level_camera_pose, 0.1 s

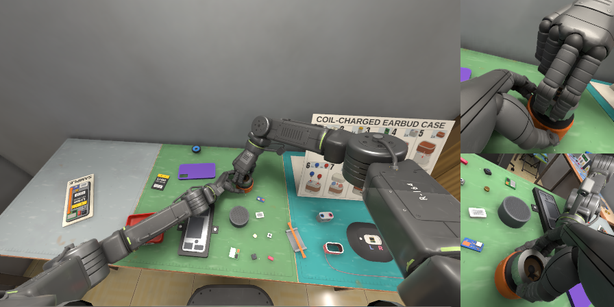R 53 581 362, 0 100 0, -71 0 -71, 46, tips 14 9 104, 21 67 105, 5 68 105, -8 36 47, -18 35 43. L 39 615 361, 86 50 9, 10 0 -99, 56, tips 14 -6 104, 20 -76 105, 6 -73 105, -9 -36 47, -18 -35 42. Base. Camera 1438, 0 77 64, 100 0 0
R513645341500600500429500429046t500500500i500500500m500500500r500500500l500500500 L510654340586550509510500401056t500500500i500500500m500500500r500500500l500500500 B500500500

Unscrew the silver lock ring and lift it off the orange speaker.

R513645341500600500428500430047t500499500i500501500m500501500r500499500 L510654340586550509510500400041t501457487i498524497m500521496
